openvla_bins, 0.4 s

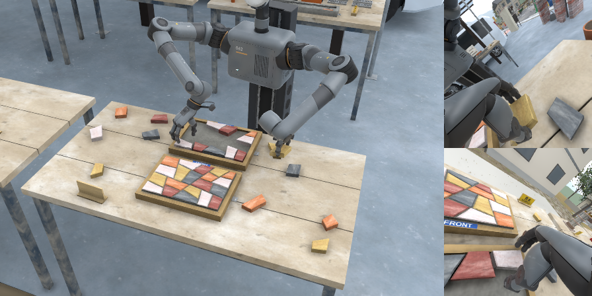R -162 -52 1896, 1 78 62, -84 34 -42, 63, tips 17 7 124, 27 86 125, 6 87 125, -13 40 67. L 252 0 1812, 2 78 63, -48 56 -68, 62, tips 17 -8 124, 27 -86 125, 6 -87 124, -13 -42 57. Base. Camera 1190, 0 -78 -63

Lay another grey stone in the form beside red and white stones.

106 121 137 129 171 164 168 128 128 128 128 128 128 128 128 128 128 128 128 71 115 143 128 82 91 125 128 128 128 128 128 128 128 128 128 128 128 128 128 128 128
